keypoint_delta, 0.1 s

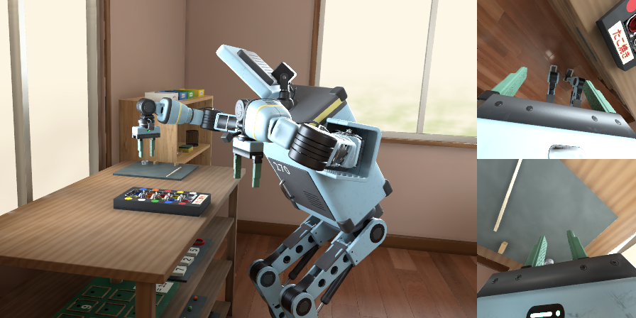R -387 372 1966, 1 100 1, -78 1 -62, 41. L 38 321 1359, 0 100 -1, -45 0 89, 110. Base. Camera 453, 1 19 98, 100 -4 0

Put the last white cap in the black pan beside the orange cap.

R483500561493500507501500498 L500500500 B500500500
